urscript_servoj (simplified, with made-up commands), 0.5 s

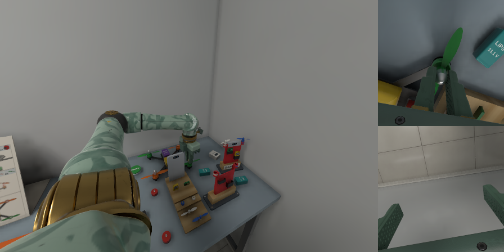R joints 153 80 -139 124 -116 105 -172, 398 -379 137, 0 0 -100, 0 100 0, 110. L joints -3 91 7 104 118 -98 -131, 410 513 62, 0 0 -100, 8 -100 0, 15. Torso joints 237. Base. Head 60 26. Camera 156 80 502, 45 78 -44, 86 -50 0
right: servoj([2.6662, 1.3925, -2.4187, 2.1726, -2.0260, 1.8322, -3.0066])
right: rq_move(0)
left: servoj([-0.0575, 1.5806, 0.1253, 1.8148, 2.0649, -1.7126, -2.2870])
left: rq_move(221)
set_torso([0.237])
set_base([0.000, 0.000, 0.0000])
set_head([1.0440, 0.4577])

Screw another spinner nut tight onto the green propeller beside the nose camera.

left: servoj([-0.0345, 1.5763, 0.1052, 1.8129, 2.0645, -1.7171, -2.3937])
left: rq_move(186)
set_base([0.000, 0.000, -0.0003])
set_head([1.0430, 0.4584])
